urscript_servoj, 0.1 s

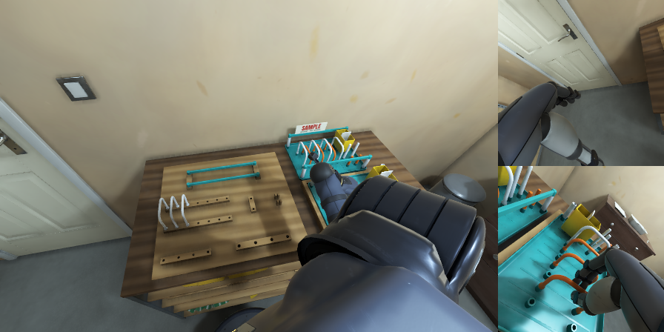R joints -17 14 37 106 -25 -97 80, 198 -600 98, -12 -12 -99, -46 -87 16, 3, tips 15 37 124, 23 56 125, 7 55 126, -9 38 63, -21 40 56. L joints 24 62 9 141 67 -107 42, 392 317 429, 0 0 -100, -100 0 0, 96, tips 15 12 123, 21 -106 124, 4 -106 125, -13 -107 122, -28 -104 102. Torso joints 849. Base. Head -41 49. Camera 109 -52 758, 50 -44 -75, -66 -75 0
servoj([-0.2994, 0.2479, 0.6453, 1.8496, -0.4374, -1.6974, 1.3936]) # right
rq_move(246) # right
set_thumb([0.015, 0.037, 0.124]) # right
set_index([0.023, 0.056, 0.125]) # right
set_middle([0.007, 0.055, 0.126]) # right
set_ring([-0.009, 0.038, 0.063]) # right
set_little([-0.021, 0.040, 0.056]) # right
servoj([0.4129, 1.0741, 0.1509, 2.4541, 1.1718, -1.8703, 0.7258]) # left
rq_move(0) # left
set_thumb([0.015, 0.012, 0.123]) # left
set_index([0.021, -0.106, 0.124]) # left
set_middle([0.004, -0.106, 0.125]) # left
set_ring([-0.013, -0.107, 0.122]) # left
set_little([-0.028, -0.104, 0.102]) # left
set_torso([0.849])
set_base([0.000, 0.000, 0.0000])
set_head([-0.7216, 0.8505])

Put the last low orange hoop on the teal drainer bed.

rq_move(239) # right
set_thumb([0.015, 0.035, 0.124]) # right
set_index([0.023, 0.058, 0.125]) # right
set_middle([0.007, 0.057, 0.126]) # right
set_little([-0.021, 0.040, 0.057]) # right
set_base([0.000, 0.000, -0.0001])
